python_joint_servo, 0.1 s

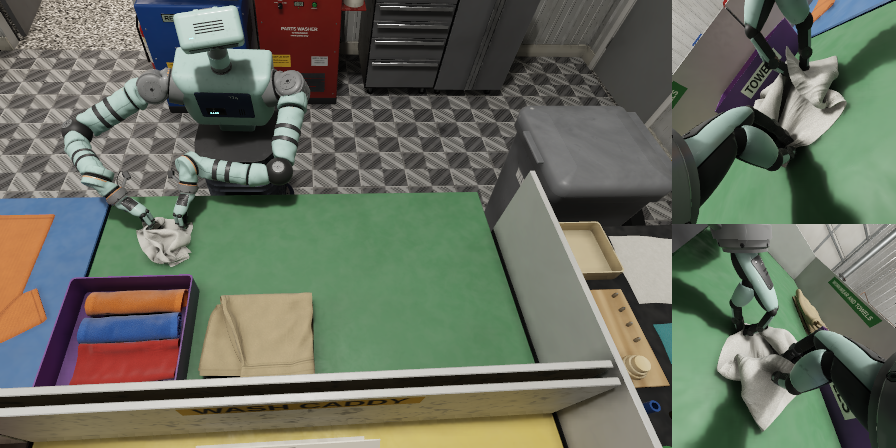R joints 40 68 -23 110 107 -64 -5, 523 -224 853, 10 16 -98, 53 83 18, 1, tips 13 35 103, 18 47 105, 3 49 104. L joints 82 13 -71 96 59 -110 119, 487 -127 810, 13 -2 -99, -97 19 -13, 0, tips 13 -36 102, 18 -48 104, 3 -46 104. Torso joints 161. Base. Camera 1296 312 1953, -58 5 -81, 2 100 5
right.servo_j([0.706, 1.184, -0.404, 1.915, 1.866, -1.110, -0.089])
right.gripper.move(0.001)
right.move_thumb(0.013, 0.035, 0.103)
right.move_index(0.018, 0.047, 0.105)
right.move_middle(0.003, 0.049, 0.104)
left.servo_j([1.431, 0.221, -1.248, 1.683, 1.031, -1.922, 2.085])
left.gripper.move(0.000)
left.move_thumb(0.013, -0.036, 0.102)
left.move_index(0.018, -0.048, 0.104)
left.move_middle(0.003, -0.046, 0.104)
torso.move(0.161)
base.move(0.000, 0.000, 0.000)

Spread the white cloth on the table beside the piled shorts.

right.servo_j([0.704, 1.182, -0.387, 1.910, 1.894, -1.106, -0.112])
right.gripper.move(0.000)
right.move_thumb(0.014, 0.037, 0.103)
right.move_index(0.017, 0.044, 0.103)
right.move_middle(0.004, 0.047, 0.103)
left.servo_j([1.428, 0.220, -1.253, 1.678, 1.028, -1.916, 2.083])
left.move_thumb(0.014, -0.043, 0.099)
left.move_index(0.017, -0.040, 0.101)
left.move_middle(0.003, -0.044, 0.103)
